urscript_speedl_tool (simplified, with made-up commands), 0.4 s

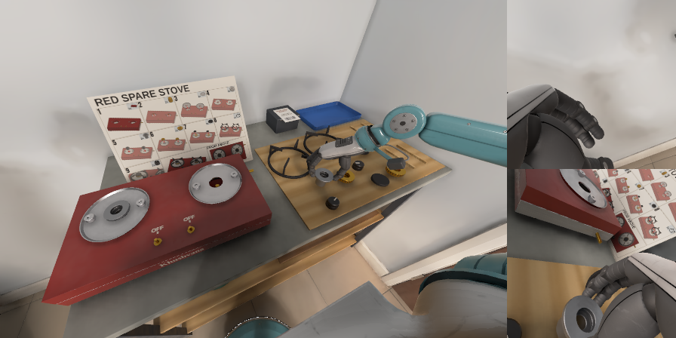R 216 381 348, 0 100 0, -93 0 37, 49, tips 15 15 124, 24 78 125, 7 79 125. L -651 269 122, 0 100 0, 65 0 -76, 22, tips 15 -28 124, 23 -65 125, 7 -65 125. Base. Head -23 46. Camera 1276, 0 72 70, 100 0 0

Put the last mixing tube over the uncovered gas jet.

right: speedl(in_tool([0.081, 0.156, -0.088, 0.00, 0.00, 0.00]), a=5)
right: rq_move(164)
right: set_thumb([0.000, 0.000, 0.000])
right: set_index([0.000, 0.000, 0.000])
right: set_middle([0.000, 0.000, 0.000])
left: speedl(in_tool([0.000, 0.000, 0.000, 0.00, 0.00, 0.00]), a=5)
left: rq_move(195)
left: set_thumb([0.000, 0.000, 0.000])
left: set_index([0.000, 0.000, 0.000])
left: set_middle([0.000, 0.000, 0.000])
set_base([0.000, 0.000, 0.000])
set_head([0.00, 0.00])
